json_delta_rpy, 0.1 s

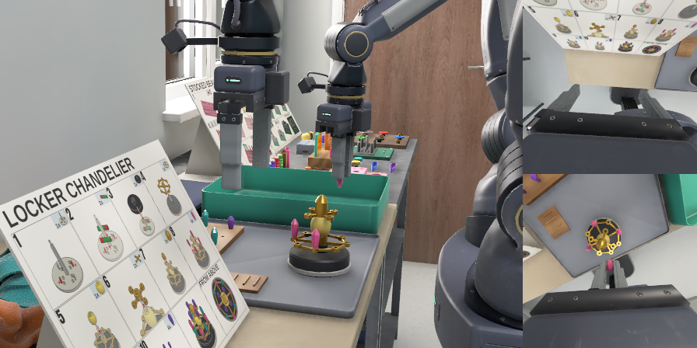R 357 -167 187, 0 0 -100, -38 -92 0, 12. L 399 280 281, 0 0 -100, 0 -100 0, 110. Base. Camera 167 1071 461, 26 -94 -22, -96 -27 2

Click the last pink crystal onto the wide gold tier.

{"right": {"position": {"x": -4.4, "y": 1.3, "z": -20.3}, "grip": 0.00}, "left": {"position": {"x": 0.3, "y": 0.0, "z": -0.1}}}
